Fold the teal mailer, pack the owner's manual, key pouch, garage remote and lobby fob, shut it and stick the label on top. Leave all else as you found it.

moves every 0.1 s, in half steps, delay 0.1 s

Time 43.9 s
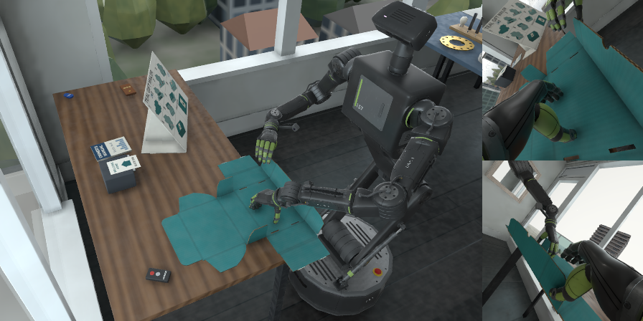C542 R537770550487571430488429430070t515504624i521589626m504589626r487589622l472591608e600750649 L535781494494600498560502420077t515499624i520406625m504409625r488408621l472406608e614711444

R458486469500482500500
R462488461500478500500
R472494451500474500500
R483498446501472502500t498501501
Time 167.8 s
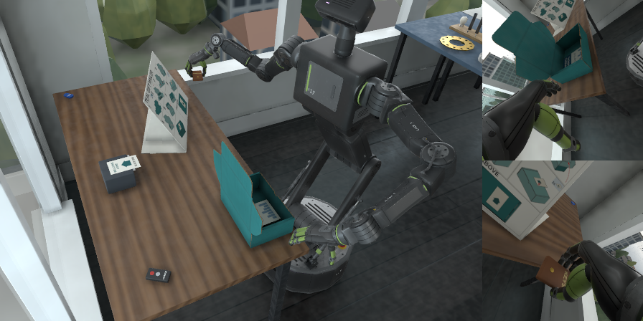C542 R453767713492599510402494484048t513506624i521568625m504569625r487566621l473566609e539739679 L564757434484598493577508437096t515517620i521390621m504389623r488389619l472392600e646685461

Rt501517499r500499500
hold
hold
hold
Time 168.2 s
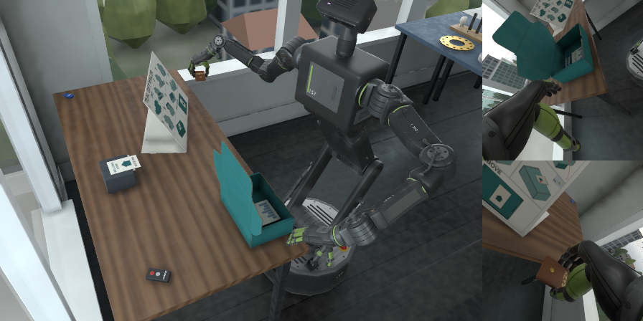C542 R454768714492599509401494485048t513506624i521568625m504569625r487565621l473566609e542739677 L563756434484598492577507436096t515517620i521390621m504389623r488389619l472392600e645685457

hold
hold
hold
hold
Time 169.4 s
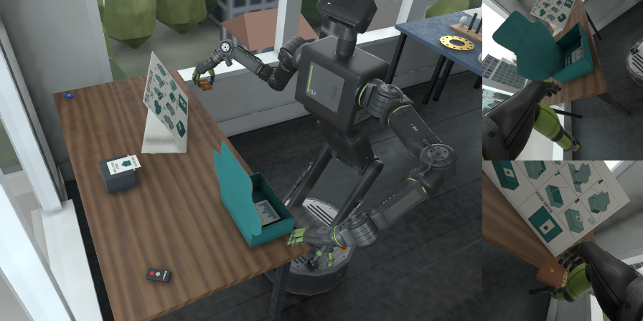C542 R464765685490599508408494461048t513506624i521568625m504569625r487565621l473566609e554747671 L563756433484598493577507436096t515517620i521390621m504389623r488389619l472392600e645685458

R535492392497472500500
R535490392499472498500
R535490392500472500500
R535492392498474501500e515516477
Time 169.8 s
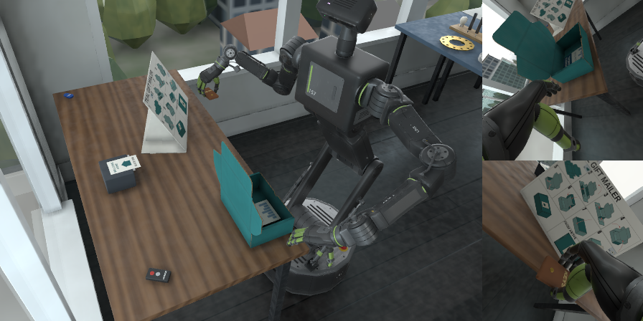C542 R472764662489599506418494444048t513506624i521568625m504569625r487565621l473566609e560750667 L563756433484598493577507436096t515517620i521390621m504389623r488389619l472392600e645685458

R537492394497474500500e511516477
R535490395499472498500e507512482
R533490396500472500500
R532490395498474501500
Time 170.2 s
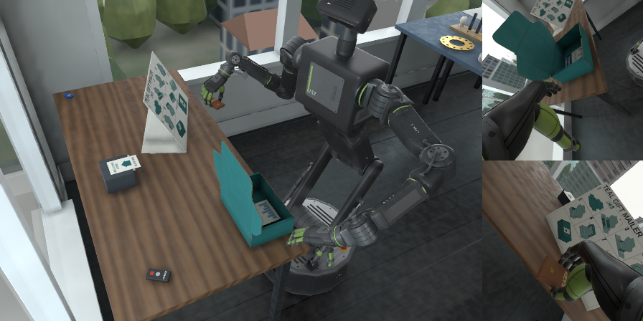C542 R479763639488599504431494428048t513506624i521568625m504569625r487565621l473566609e563753663 L563756433484598493577508436096t515517620i521390621m504389623r488389619l472392600e645685458

R534492394497474500500
R535492395499474498500
R535492395500472500500t502517500i500489497r500500501e477512479
R533490396500472500500
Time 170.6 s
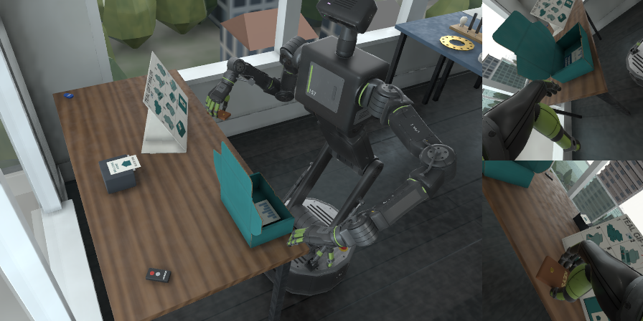C542 R487761617488599501445494416048t513506624i521568625m504569625r487565621l473566609e561755660 L563756433484598493577508436096t515517620i521390621m504389623r488389619l472392600e645685458

R533490396500474500500
R535490395497474500500i499490497r500499500
R535490395497474500500e458514459
R536490397500474500500e453514450
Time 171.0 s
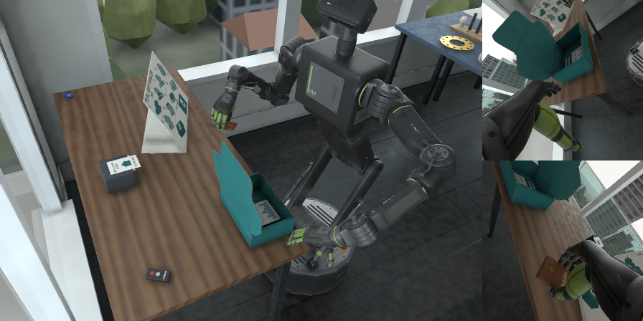C542 R494760594488599499463494407048t514505624i521568625m504569625r487565622l473566609e554757655 L563757433484598493577507436096t515517620i521390621m504389623r488389619l472392600e645685458

R536490397500472500500e450512445
R535490395498472501500e451510439
R533490396497474500500e455510431
R535490398499474498500t500518499r500499500e459506426
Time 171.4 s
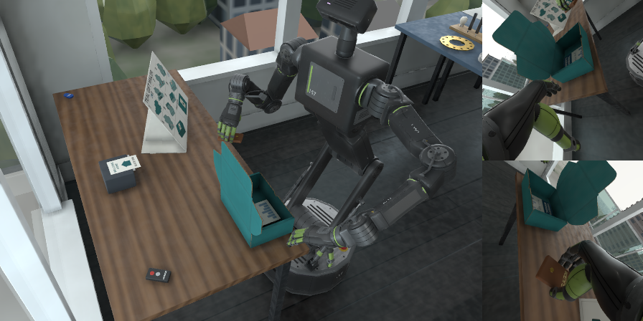C542 R501759571488599497482494402048t514505624i521568625m504569625r487565622l473566609e543760643 L563757433484598493577507436096t515517620i521390621m504389623r488389619l472392600e645685458

R536490397500472500500e461502419
R536490397498472501500e467500418
R536490397498474501500e468496419
R536490397497474500500e457484430
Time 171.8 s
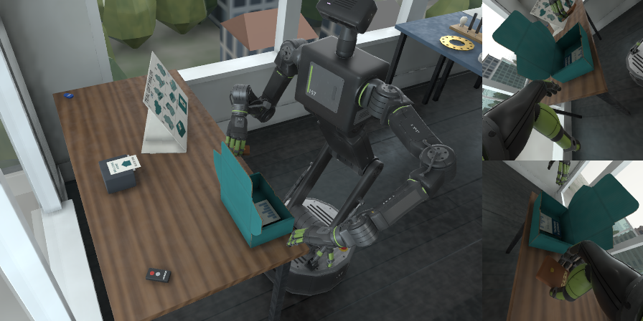C542 R509757548489599494502495400048t514505624i521568625m504569625r487565622l473566609e534760626 L563757433484598493577508436096t515517620i521390621m504389623r488389619l472392600e645685458

R535490398497474500500e444472440
R533490399499474498500e444466437
R535490398499474498500e443458435
R536488397497474500500e440448435
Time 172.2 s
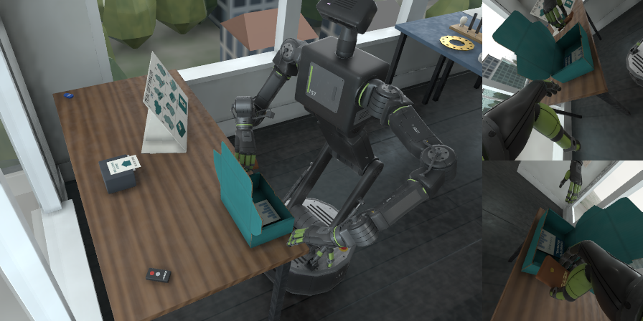C542 R516756526491599493521495402048t514505624i521568625m504569625r487565622l473566609e524755611 L563757433484598493577508436096t515517620i521390621m504389623r488389619l472392600e645685458

R535490398497474500500e440440435
R535490398497474500500e445432428
R532490405497476500500e458432429
R519490441497486500500e479456454
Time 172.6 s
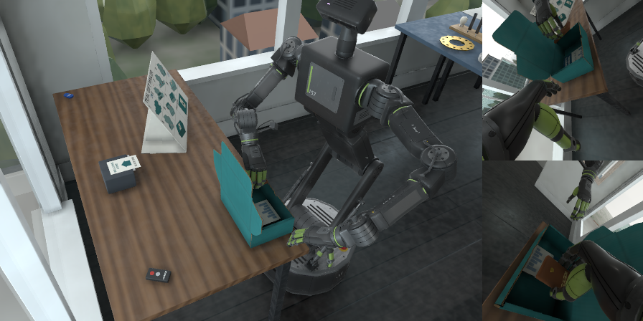C542 R524755503492599491540495408048t514505624i521568625m504569625r487565622l473566609e511742596 L563757433484598493577508436096t515517620i521390621m504389623r488389619l472392600e645685458

Re494484485
hold
hold
R501498502499500498500t499518499m501494498
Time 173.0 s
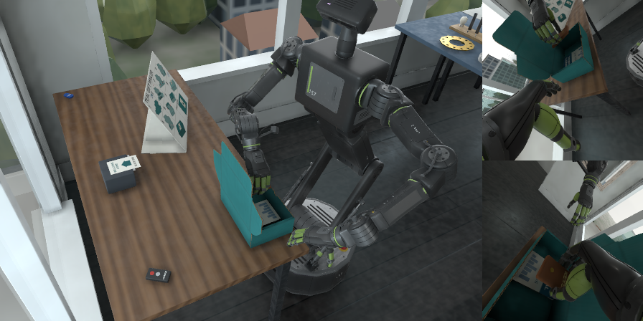C542 R525754498492599490544495410048t514505624i521568625m504569625r487565622l473566609e509737591 L563757433484598493577508436096t515517620i521390621m504389623r488389619l472392600e646685458

R501498502
R498518501
R494552505
R490576507
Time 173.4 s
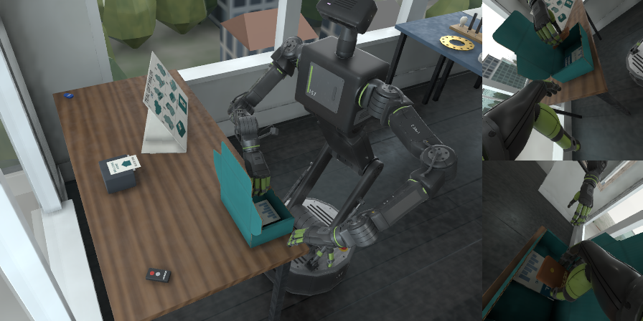C542 R525757498493599490544494410048t513505624i521568625m504569625r487565622l473566609e509737591 L563757433484598493577508436096t515517620i521390621m504389623r488389619l472392600e645685458

R490578507
R494570505
R498560504
R500548503
